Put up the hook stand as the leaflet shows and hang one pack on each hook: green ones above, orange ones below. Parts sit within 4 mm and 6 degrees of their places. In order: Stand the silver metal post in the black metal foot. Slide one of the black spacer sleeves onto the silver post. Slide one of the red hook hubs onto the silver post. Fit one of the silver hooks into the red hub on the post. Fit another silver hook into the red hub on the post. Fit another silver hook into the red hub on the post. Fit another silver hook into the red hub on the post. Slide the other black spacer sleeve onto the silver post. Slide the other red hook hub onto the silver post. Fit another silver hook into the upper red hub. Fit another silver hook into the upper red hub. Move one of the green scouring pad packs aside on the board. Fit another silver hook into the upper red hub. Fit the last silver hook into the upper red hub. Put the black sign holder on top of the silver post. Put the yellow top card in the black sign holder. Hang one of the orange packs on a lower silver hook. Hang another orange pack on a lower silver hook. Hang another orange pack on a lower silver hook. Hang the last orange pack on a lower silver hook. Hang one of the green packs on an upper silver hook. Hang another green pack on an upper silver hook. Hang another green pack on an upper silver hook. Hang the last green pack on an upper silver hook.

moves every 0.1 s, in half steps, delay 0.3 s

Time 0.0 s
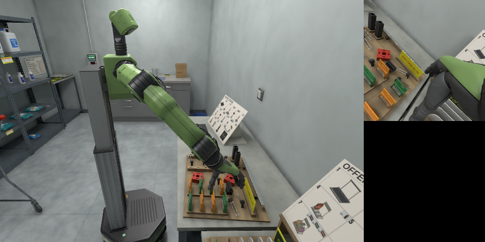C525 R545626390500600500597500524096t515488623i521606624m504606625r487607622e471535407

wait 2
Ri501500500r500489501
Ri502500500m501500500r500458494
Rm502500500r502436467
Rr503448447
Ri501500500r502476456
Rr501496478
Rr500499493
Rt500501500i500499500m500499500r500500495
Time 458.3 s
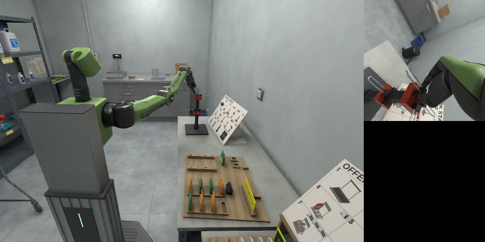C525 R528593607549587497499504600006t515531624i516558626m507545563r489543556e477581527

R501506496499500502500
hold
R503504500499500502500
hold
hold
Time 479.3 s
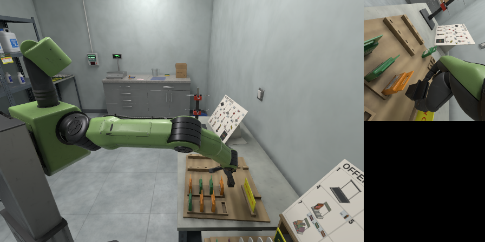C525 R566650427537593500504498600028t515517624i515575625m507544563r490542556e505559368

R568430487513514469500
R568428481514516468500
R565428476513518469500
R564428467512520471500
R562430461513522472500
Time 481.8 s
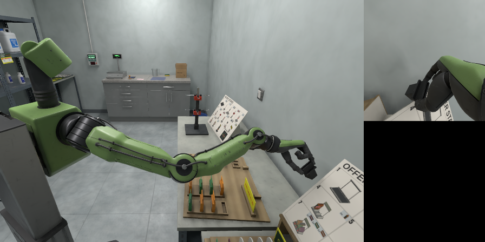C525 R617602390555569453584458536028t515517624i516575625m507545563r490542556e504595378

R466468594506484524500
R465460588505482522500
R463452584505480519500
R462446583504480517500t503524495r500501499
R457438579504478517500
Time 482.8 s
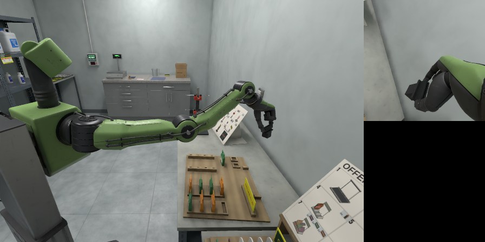C525 R598584438529591472581491558028t516517624i515575625m507545563r490543556e505575413

R445420550500474506500
R443420546499474504500
R443420541497474503500
R443420533499476502500
R454434524499480502500
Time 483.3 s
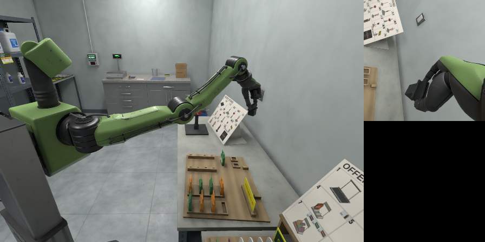C525 R584563454529594480566496575028t516517624i515575625m507545563r490543556e501559422

R467456514499486502500
R485478506
hold
R502500501
R502500501500500500500
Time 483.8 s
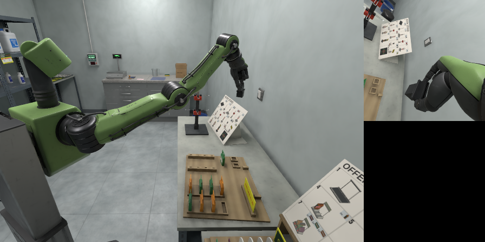C525 R571545463531594485549498587028t516517624i515575625m507545563r490543556e496546426

hold
hold
hold
hold
B503500503
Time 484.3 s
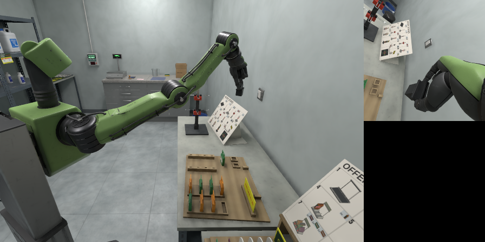C525 R571545463531594485548498587028t516517624i515575625m507545563r490543556e496545426

B512500513
B525501528
R501504514 B537501543
B547502554
R498504514497500500500 B556503563
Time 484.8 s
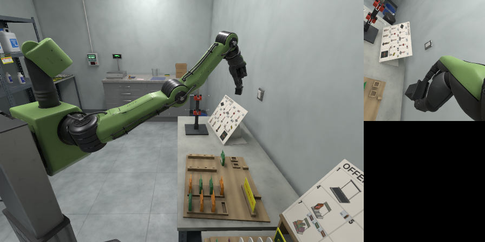C525 R571544468532594487546497588028t516517624i515575625m507544563r490543556e497545429

B561504569
B563504570
B562504568
B559504564
B552503557
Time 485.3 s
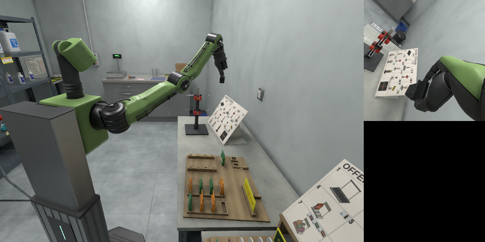C525 R562545537534594494525497597028t516517624i515575625m507544563r490543556e498545476

Rt501524495 B543502546
B532502535
R502494488 B519501521
hold
R506494487
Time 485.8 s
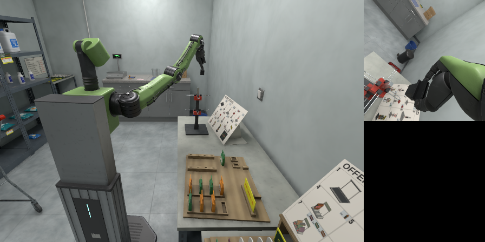C525 R538545600534594500504498600028t515517624i515575625m507544563r490543556e489546529

hold
hold
hold
hold
hold
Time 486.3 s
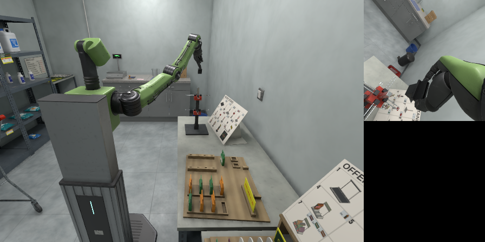C525 R536544603534594502502497600028t515517624i515575625m507544563r490543556e487546537

hold
R500500497500500500500
R499512502e500510500
R499528502e500526500
R500542500e500542500
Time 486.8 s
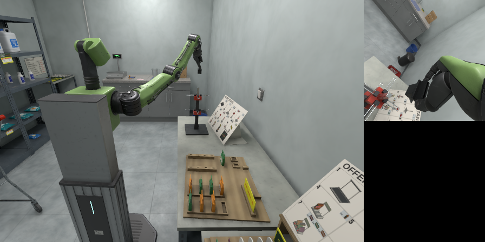C525 R536545604534594502502498600028t515517624i515575625m507544563r490543556e487546537

R500550497e500550503
R498554499e500554503
R498552499e500552503
R498548499e500548500
R498546499e500544500
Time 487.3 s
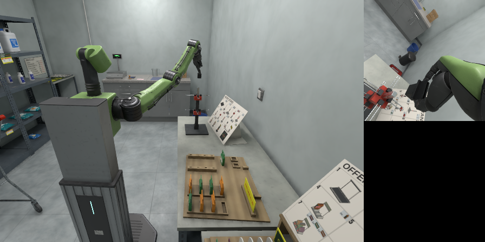C525 R536554604534594501502498600028t515517624i515575625m507544563r490543556e487554537

R498542499e500542500
R498530499e500534497
R498514499
hold
hold
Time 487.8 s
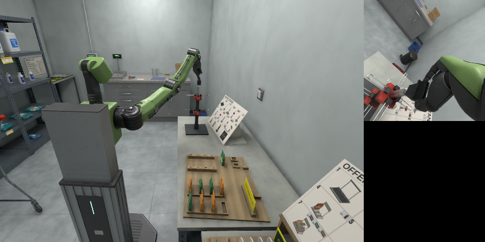C525 R536568604534594501502498600028t515517624i515575625m507544563r490543556e487568537

hold
hold
R499504502
R496504502
R496502502500500500500
hold
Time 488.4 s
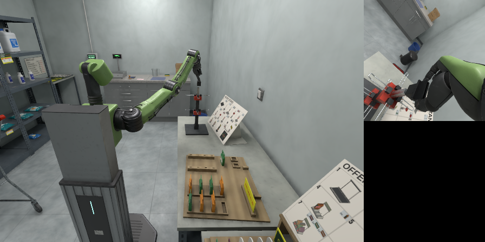C525 R536568604534594501502498600028t515517624i515575625m507544563r490543556e487569537

hold
R499508502
R497514503497500500500
R497512503
R499506502
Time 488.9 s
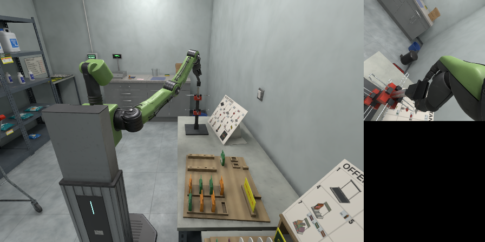C525 R535569605534594501502498600028t515517624i515575625m507544563r490543556e486570537

hold
hold
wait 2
R500504500e498502499
R498512499e498510499
R498516499e500516500
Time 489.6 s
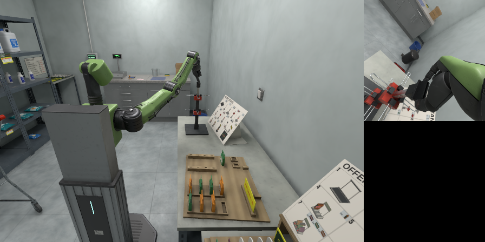C525 R535571605534594499502500600028t515517624i515575625m507544563r490543556e486570538

R500510500
hold
R498500499
hold
hold
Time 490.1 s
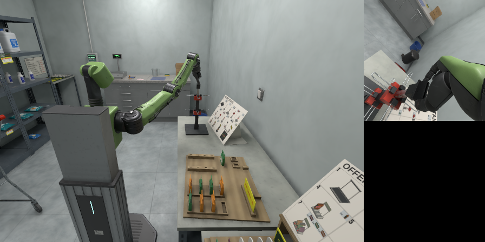C525 R535573605534594500502499600028t515517624i515575625m507544563r490543556e486573537

hold
R500506500e500504500
R500518500e500516500
R498526499e500526500
R500526500e500526500
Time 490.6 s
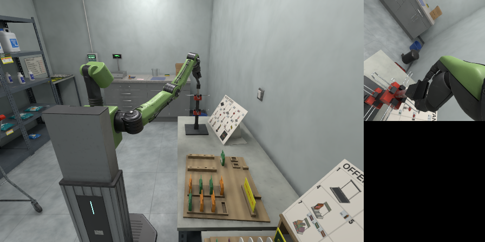C525 R535574605534594500502500600028t515517624i515575625m507544563r490543556e486573538

R500514500
R498504499
hold
hold
Rt502521496i502480496
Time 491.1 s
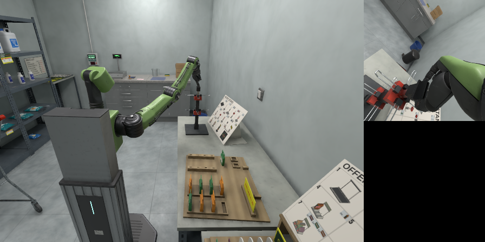C525 R535579605534594500502499600028t515517624i515575625m507544563r490543556e486578537

Rt501509499i501492499
Rt500499500i500501500
Rt500498500i500502500
Rt500497500i500503500
Rt500496500i500503500
Rt500492500i500508500m500499504r500498504
Rm500500506r500497506
Rm500500507r500498507
Rt501499500m500500506r500499506
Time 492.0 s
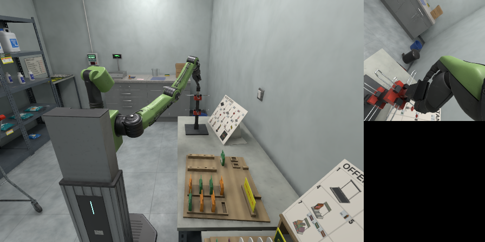C525 R535579605534594499502500600035t515513624i515580626m507544563r490543556e486579538

Rm500499505r500500504
Rr500500503
hold
R492496501
R482494500m500500501
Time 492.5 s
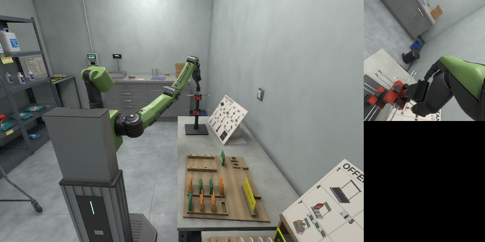C525 R535579605534594499502500600043t515507624i515586625m507543573r490541565e486579538

R470492501
R460490501
R456488500
R454488498
R460490498
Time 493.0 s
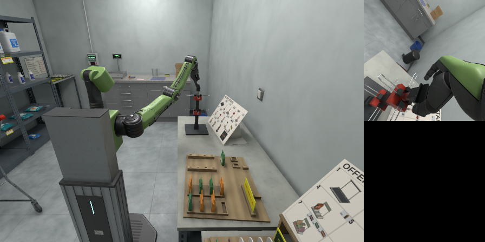C525 R531577605534594499502500600043t516507624i515586625m507543574r490541566e485580539

R472492500
R486496501
hold
hold
hold
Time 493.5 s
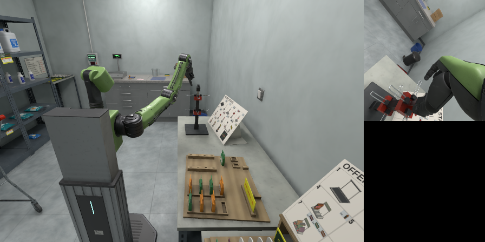C525 R521575605534594500502499600043t516507624i515586625m507543574r490541566e481584542

Rt499499500i500502500m499500502
R498498499500500500500t499493501i502508501m499502517
Rt500487500i506515500m498521540
Rt500484499i506515499m499545546
R500500500t500487498i506510498m501555533
Ri504506498m502544512
Ri502503499m502525501
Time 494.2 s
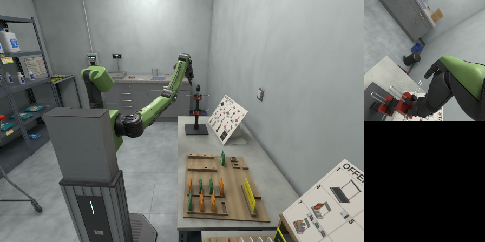C525 R521575605534594500502499600054t515501625i517595626m505545593r490541566e481584543

hold
Rm500504500
R500494500
R500484500e500482500
R500470500e500470500
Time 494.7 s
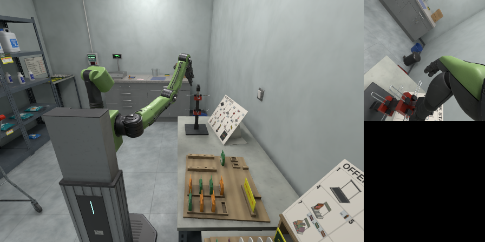C525 R521575605534594500502499600096t515488623i524606624m507606625r490541566e481584542

R499458502e500458500
R497450500e498448499
R497440500e498440496
R500446500e500446497
R500452500e498452499
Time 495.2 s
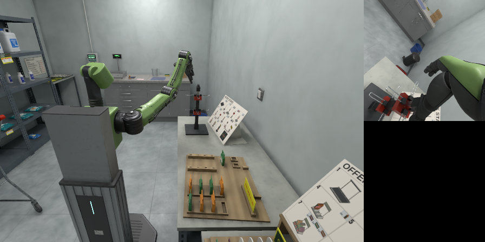C525 R521569605534594500502499600096t515488623i524606624m506607626r490541566e481578542

R499452502e500452500
R499454502e500452500
R499454502e500454500
R500452500e500452500
R500454500e500454500
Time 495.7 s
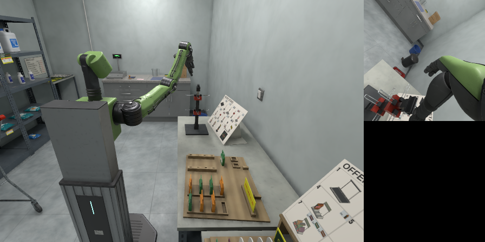C525 R521555605534594501502498600096t515488623i524606624m506607626r490541566e481564542

R500454500e500454500
R499456502e500456500
R499464502e500464503
R499478502
hold
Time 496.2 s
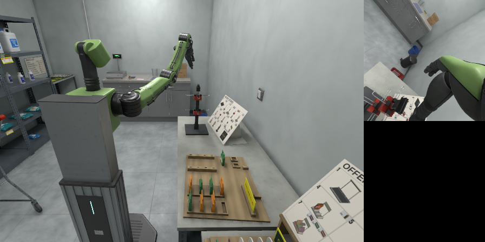C525 R521542605534594501502499600096t515488623i524606624m506607626r490541566e481551542

hold
hold
hold
R503496497t500501501i500498501m500499500
R522488487503504500500t500509502i500487502m500490500
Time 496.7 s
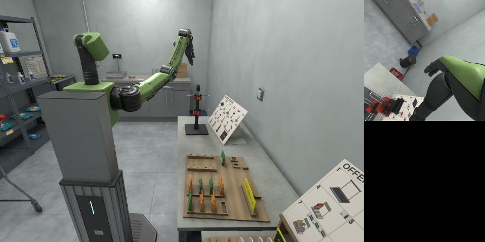C525 R521537605534594501502499600096t515488623i524606624m506607626r490541566e481546542

R544480472504508501500t500512501i500485501m500488499
R567472454507512501500t500513501i500488500m500489500
R580468442510516501500t501510500i500491499m500488500
R582466436512518502500i500489500m500487500
R579468433512518502500t500503498i500488500m500488500
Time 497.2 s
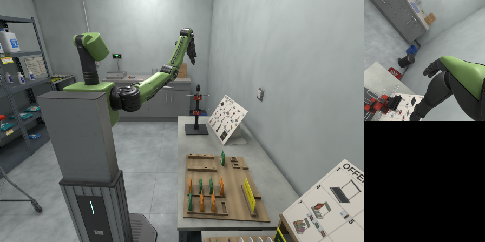C525 R525535603534594501504497600088t514494624i524595626m506598625r490541566e483545540

R575474432509518502500t500509499i500488500m500488500
R573478431509516502500t500512500i500488500m500488500
R572482430510516501500t500512500i500495500m500489500
R571486424512516502500t500511500i500495500m500495500
R568488422512516502500t500502500i500499500m500499500
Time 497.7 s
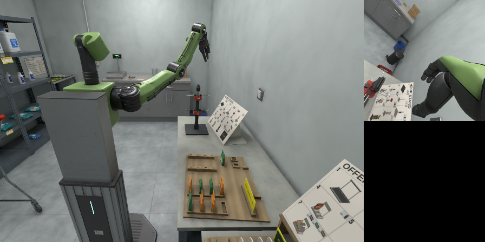C525 R547527585532594506520487597058t515506624i524578625m506581625r490541566e494540531

R568492419510518503500t500504499i500494499m500497499
R568496416510518503500t500502500i500499500m500498500
R566496415510516503500t500504500
R559500414510516503500t500504501
R554500414510516503500t500506499i500497499m500497499
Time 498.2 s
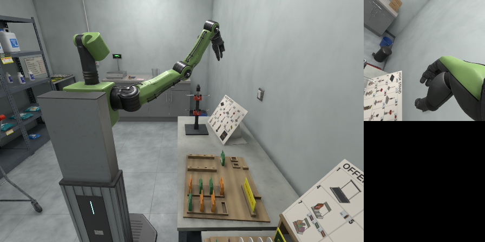C525 R566524565531595510535479591037t515519624i524570625m506571625r490541566e504539519

R555504413510516503500t500502500i500499500m500500501
R555510410510516503500i500501500m500501500
R554516407510518503500i500502501
R553522406510518503500
R548524405509516505500
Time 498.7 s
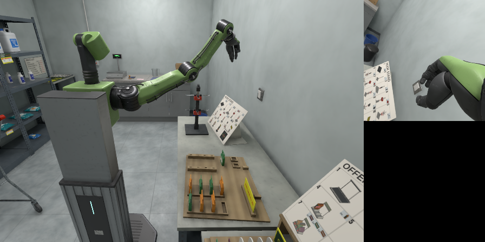C525 R582523542529595514549472582027t515526624i524567625m506568625r490541566e512538506

R543526405510516506500
R540530406510516506500
R536536407509516505500
R533538408509516505500
R530540408509516508500
